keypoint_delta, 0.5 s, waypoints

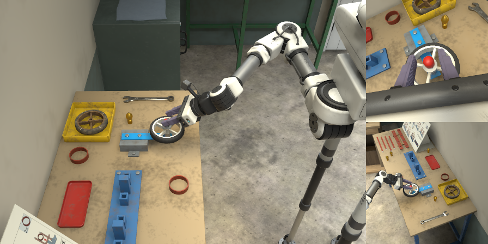R -53 883 935, -79 58 21, 25 0 97, 40. Base. Camera 1013, 0 69 72, 100 0 0

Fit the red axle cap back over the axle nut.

R520423496493502471507502529 B500500500
